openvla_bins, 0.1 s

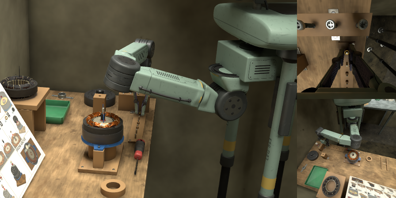R -33 40 1931, -6 93 36, 100 9 -4, 11. Base. Camera 768, 6 -93 -36

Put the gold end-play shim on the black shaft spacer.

127 122 122 128 128 128 18 128 128 128
